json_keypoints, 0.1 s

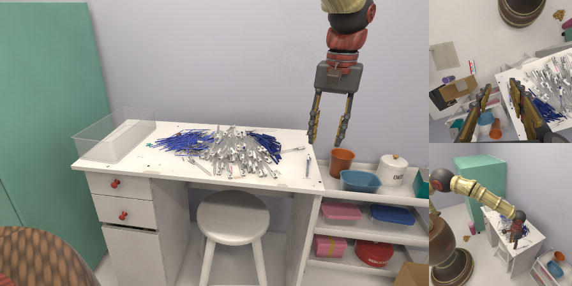R 763 95 886, -1 -1 -100, -46 89 0, 46. Camera 203 -236 1184, 49 73 -47, 83 -56 -2
{"arm": {"points": [764.4, 95.5, 1005.9, 778.2, 65.4, 885.9, 747.7, 124.0, 885.8]}}

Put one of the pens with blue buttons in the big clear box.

{"arm": {"points": [793.7, 130.7, 973.7, 810.7, 103.1, 853.5, 775.1, 158.8, 853.9]}}
